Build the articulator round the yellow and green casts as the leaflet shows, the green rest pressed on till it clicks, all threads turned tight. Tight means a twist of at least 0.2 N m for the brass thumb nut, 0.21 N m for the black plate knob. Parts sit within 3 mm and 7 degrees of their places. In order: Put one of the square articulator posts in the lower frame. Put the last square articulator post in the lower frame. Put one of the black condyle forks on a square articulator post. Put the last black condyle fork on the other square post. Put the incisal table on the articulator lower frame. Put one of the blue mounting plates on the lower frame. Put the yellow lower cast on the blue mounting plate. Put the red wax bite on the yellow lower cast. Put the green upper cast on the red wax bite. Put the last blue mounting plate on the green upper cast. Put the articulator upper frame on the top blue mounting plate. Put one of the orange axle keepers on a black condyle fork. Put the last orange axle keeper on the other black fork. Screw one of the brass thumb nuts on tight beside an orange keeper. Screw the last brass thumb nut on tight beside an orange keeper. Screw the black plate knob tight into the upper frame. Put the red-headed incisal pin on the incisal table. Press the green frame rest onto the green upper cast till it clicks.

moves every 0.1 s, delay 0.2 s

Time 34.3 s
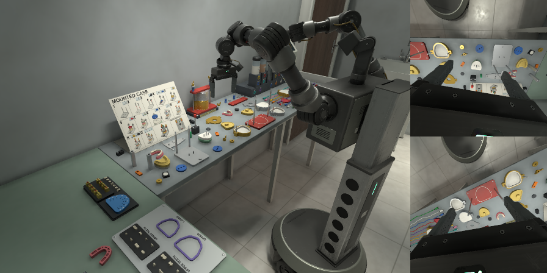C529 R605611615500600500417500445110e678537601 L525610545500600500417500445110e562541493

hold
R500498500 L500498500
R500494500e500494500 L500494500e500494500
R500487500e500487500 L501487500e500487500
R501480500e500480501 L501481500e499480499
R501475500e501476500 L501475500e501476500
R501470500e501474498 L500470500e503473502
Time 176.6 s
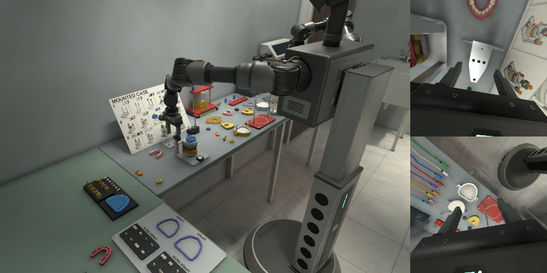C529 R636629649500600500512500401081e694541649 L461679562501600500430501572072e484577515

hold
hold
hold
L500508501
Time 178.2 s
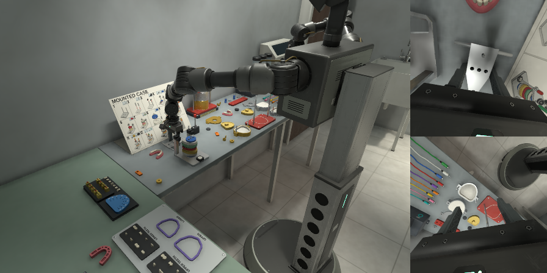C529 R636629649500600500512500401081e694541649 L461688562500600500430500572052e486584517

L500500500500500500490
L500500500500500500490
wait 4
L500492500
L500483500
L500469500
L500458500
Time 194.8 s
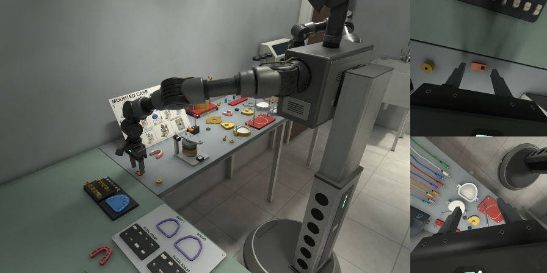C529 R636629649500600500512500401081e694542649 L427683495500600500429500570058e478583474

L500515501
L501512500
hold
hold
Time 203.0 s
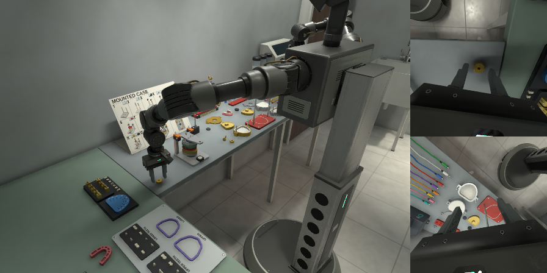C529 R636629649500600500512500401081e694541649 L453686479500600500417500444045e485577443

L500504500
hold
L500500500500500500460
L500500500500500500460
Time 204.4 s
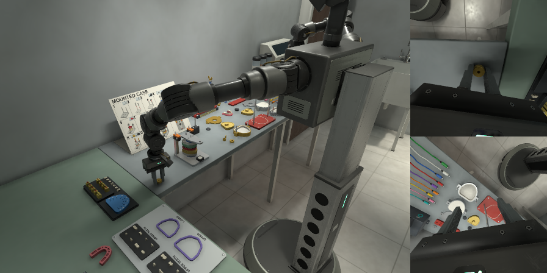C529 R636629649500600500512500401081e694541649 L453685479500600500417500444024e485577443

L503451510500497500500
Re500500499 L506452521500494499500e500485499
L511458539500487499500e494485515
L515464555499481499500
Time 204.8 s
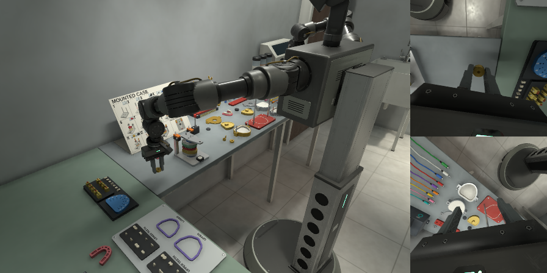C529 R636629649500600500512500401081e694541649 L454669482500600501419500441024e486573438

L517470564499477500500
L518473567499477500500
L519474569500476500500e486481552
L519475567501477500500e490477556
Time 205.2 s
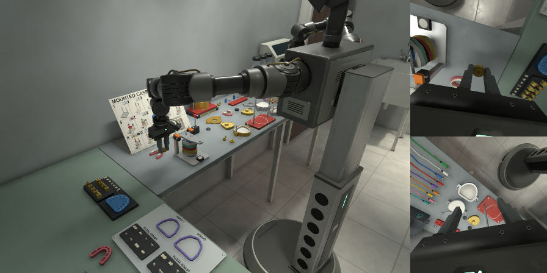C529 R636629649500600500512500401081e694541649 L460656504500600500438499422024e481568452

L517479560501479500500e494478552
L515485552500482500500e497482548
L511492537500487500500e499487537
L506499523500492500500
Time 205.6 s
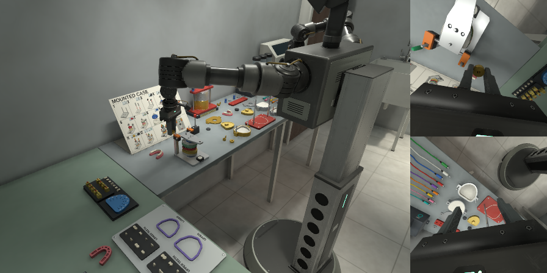C529 R636629649500600500512500401081e694542649 L467648530500600500464500407024e478560472

L502505509
L500506502
L500505499
hold
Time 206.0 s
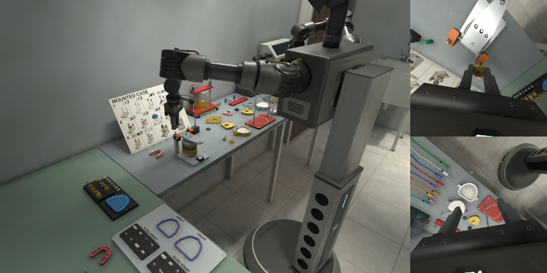C529 R636629649500600500512500401081e694541649 L468649534500600500468499405024e478559478

L500501500
hold
hold
hold
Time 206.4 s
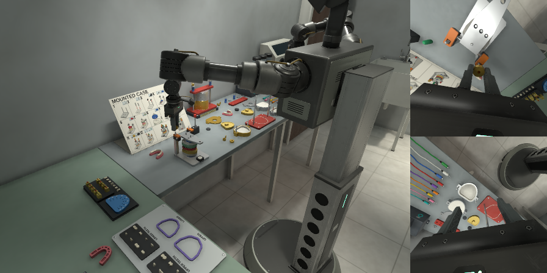C529 R636629649500600500512500401081e694541649 L468650534500600500468500405024e478559478

L500502499
L500505499500499499500
L500509500
L500511500
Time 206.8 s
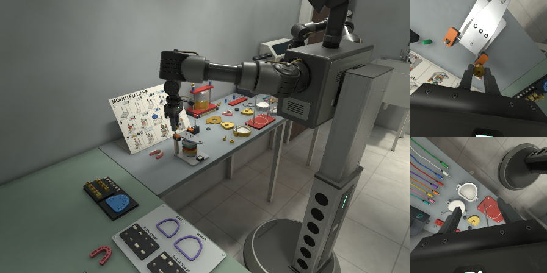C529 R636629649500600500512500401081e694541649 L468651533500600500468500405024e478560478

L500512500
L500511500
L500508500
hold
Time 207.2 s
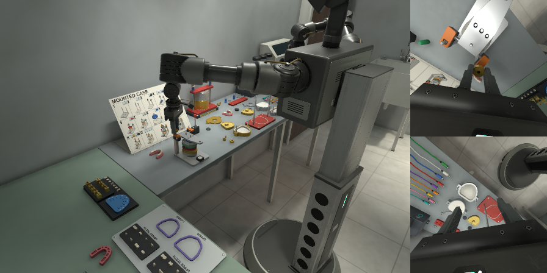C529 R636629649500600500512500401081e694541649 L467655533500600500469500405024e478562479

L501501500
hold
hold
L501501500501523500500
L500501500501546500500
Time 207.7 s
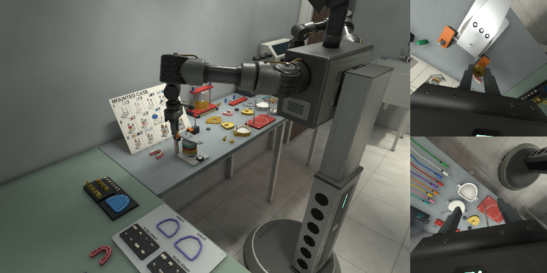C529 R636629649500600500512500401081e694541649 L467656533500600500469500405024e478562479

L500501500500562500500e501491503
L501501500500563500500
L501501500500563500500
L501501499500562500500
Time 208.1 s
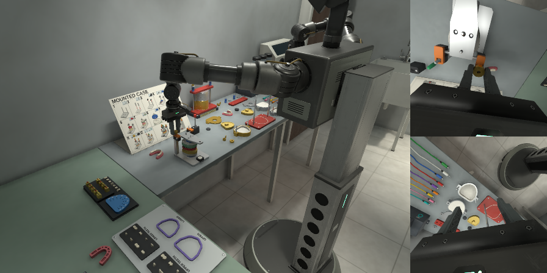C529 R636629649500600500512500401081e694542649 L467656533500600500416500445024e478560480

L501501499500563500500e500500500
L500501499500562500500
L500501499500563500500
L500501499500563500500e500501500
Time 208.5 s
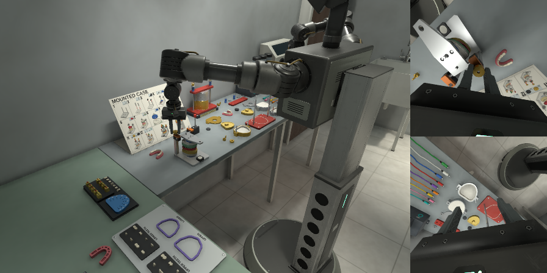C529 R636629649500600500512500401081e694542649 L468656534500600500403500523024e478559480

L500501499500562500500
L500501499500563500500
L500501499500562500500e499503498
L499501499500563500500
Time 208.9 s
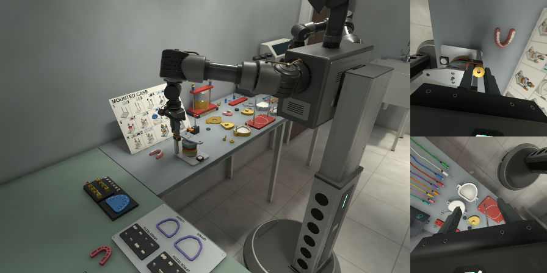C529 R636629649500600500512500401081e694542649 L468656533500600500450500587024e478559480

L499501499500563500500
L499501499500563500500e500501499
L499501499500563500500
L499501499500562500500
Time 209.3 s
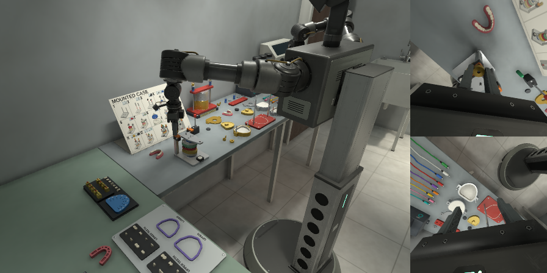C529 R636629649500600500512500401081e694541649 L468656533500600500539500592024e478559480

L499501499500562500500
L499501500500562500500e500501500
L499501500500563500500
L499501500500563500500
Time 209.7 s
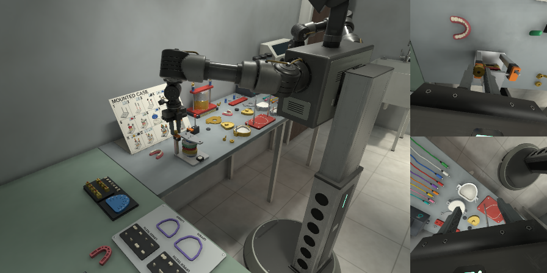C529 R636629649500600500512500401081e694541649 L468656533500600500590500544024e478559480

L499501500500562500500e500501500
L499501500500563500500
L499501500500563500500
L499501500500562500500e499503499
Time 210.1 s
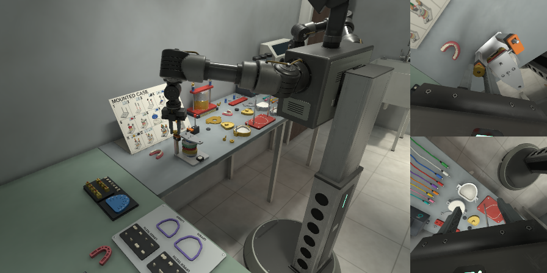C529 R636629649500600500512500401081e694542649 L468656533500600500593500465024e478559479

L499501500500563500500
L500501500500559500500
L500501500500541500500
hold
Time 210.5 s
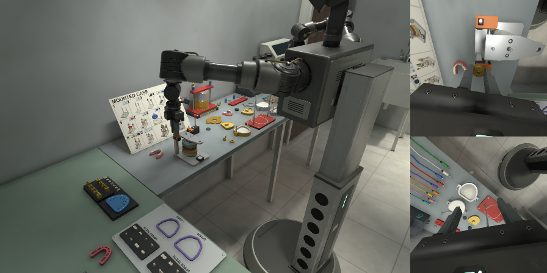C529 R636629649500600500512500401081e694541649 L467656533500600500532500405024e478559479

L500501500
hold
hold
L500501500500500500510
L500501500500500500507
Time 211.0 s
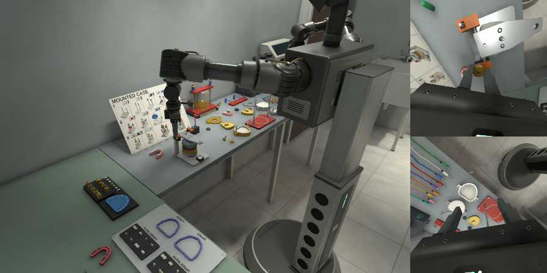C529 R636629649500600500512500401081e694541649 L467656533500600500524500403024e478559480

hold
hold
L500499500500487500500
L501499500500466500500
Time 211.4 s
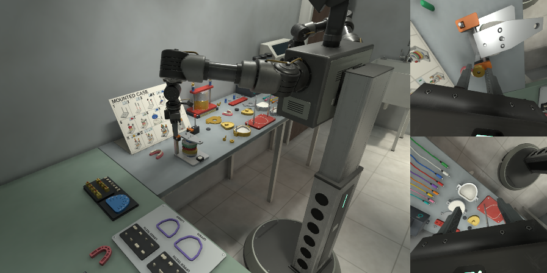C529 R636629649500600500512500401081e694541649 L467656533500600500524500403031e478559480

L501499500500447500500
L501499500500438500500e500504498
L500499500500437500500
L500500500500438500500
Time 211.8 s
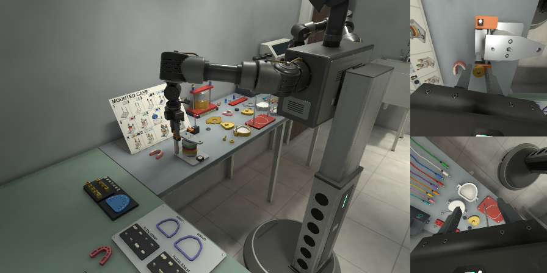C529 R636629649500600500512500401081e694541649 L467656533500600500573500431031e478561479

L500499500500437500500
L500500500500437500500
L500500500500437500500
L500500500500437500500e499505497
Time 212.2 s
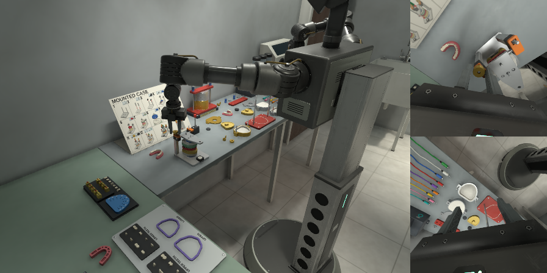C529 R636629649500600500512500401081e694542649 L467656533500600500599500516031e477564478

L500500500500436500500
L501500500500436500500e500497500
L501501499500437500500
L500499500500438500500e500498499
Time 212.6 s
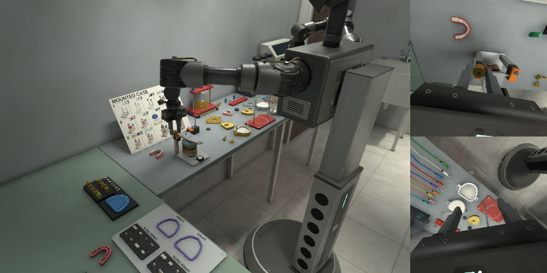C529 R636629649500600500512500401081e694541649 L468656533500600500555500584031e477565478

L500500500500437500500
L500500500500437500500e500496501
L500500500500437500500
L500499500500437500500
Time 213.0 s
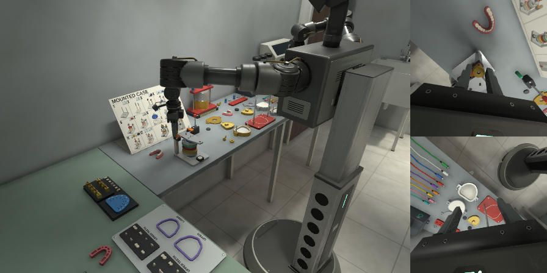C529 R636629649500600500512500401081e694541649 L468656533500600500487500599031e477565477

L501500500500437500500e500501500
L500500500499436500500e500496501
L500500500500436500500
L500500500500437499500
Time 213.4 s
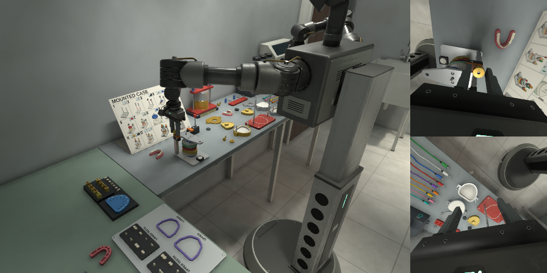C529 R636629649500600500512500401081e694541649 L467656533500600500413500549031e477564478

L500500500500437499500e500499500
L500500500500437500500
L500499500500437500500e500498500
L501500499500437500500
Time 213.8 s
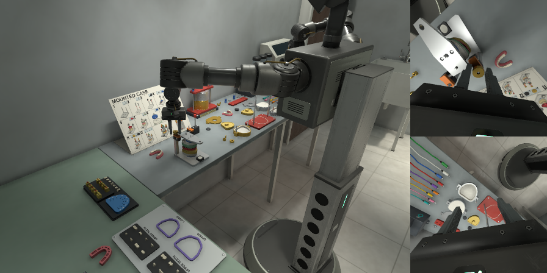C529 R636629649500600500512500401081e694541649 L467656533500600500405500469031e477565478

L500500500500437500500
L500501500500437500500e500506499
L500500500500449500469
L500499500500471500500
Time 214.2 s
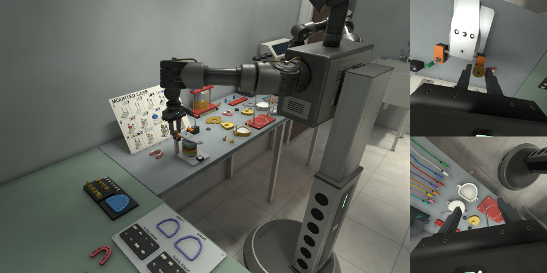C529 R636629649500600500512500401081e694541649 L468656533500600500449500414031e477567477

hold
L500500500500499500500
hold
hold
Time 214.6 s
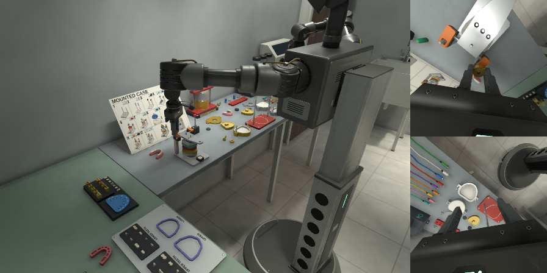C529 R636629649500600500512500401081e694542649 L468656533500600500472500404024e477567477

L500500499500512500500
L500500499500534500500
L500500499500553500500e500493501
L500500499500562500500
L500500499500563500500
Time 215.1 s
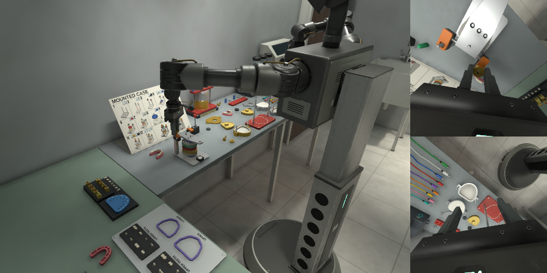C529 R636629649500600500512500401081e694541649 L468656533500600500448500415024e477566477

L500500499500562500500
L500500499500563500500e501493503
L500500499500563500500
L500500499500563500500
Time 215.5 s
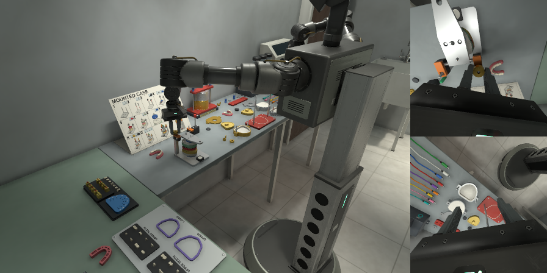C529 R636629649500600500512500401081e694541649 L468656533500600500402500479024e477564478

L500500499500563500500
L500500499500563500500e501491503
L500500499500563500500
L499500499500563500500
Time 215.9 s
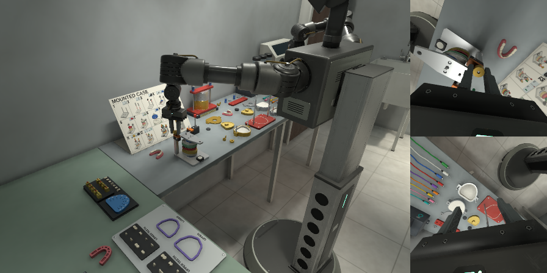C529 R636629649500600500512500401081e694541649 L468656533500600500425500566024e478562479

L499500499500563500500
L499500499500563500500
L499500499500563500500
L499500500500563500500
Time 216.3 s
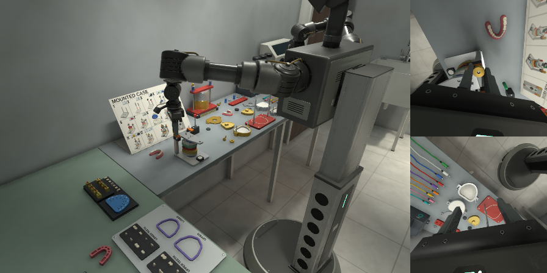C529 R636629649500600500512500401081e694541649 L468656533500600500487500599024e478559480

L499500500500563500500e499503498
L499500500500563500500
L499500500500563500500
L499500500500563500500e500501499
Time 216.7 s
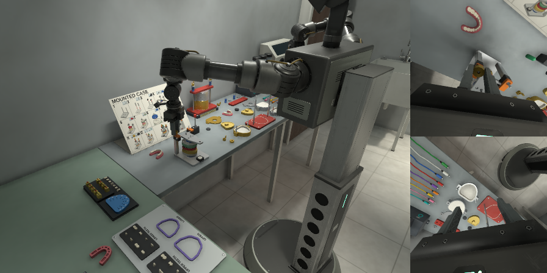C529 R636629649500600500512500401081e694541649 L468656533500600500564500577024e478559480

L500500500500562500500
L500500500500563500500
L500500500500563500500
L500500500500564500500e500501500
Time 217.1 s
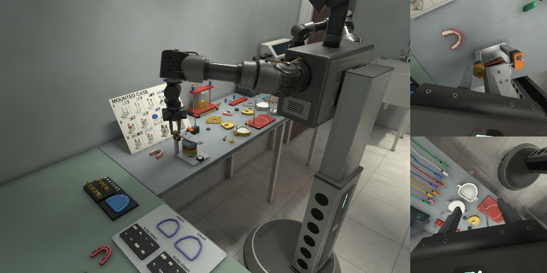C529 R636629649500600500512500401081e694541649 L468656533500600500600500506024e478559480

L500500500500563500500
L500500500500563500500
L500500500500563499500
L500500500500551499500
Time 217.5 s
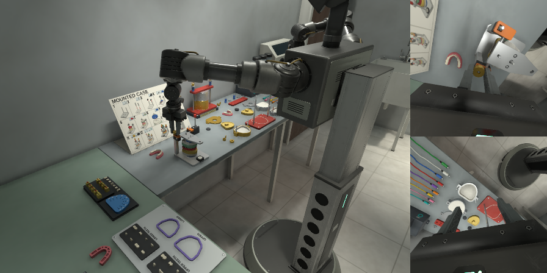C529 R636629649500600500512500401081e694541649 L468656533500600500565500424024e478559480

L500500500500528500500
hold
L500500500500501500500
hold
